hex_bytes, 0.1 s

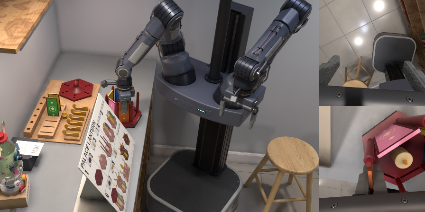R -102 1191 1479, 0 100 0, -20 0 98, 4. L 335 983 1188, 0 100 0, -82 0 58, 110. Base. Camera 1292, 3 62 79, 100 -5 0

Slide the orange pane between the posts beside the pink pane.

8037FC810800800800FF9800800800800800800000800800800
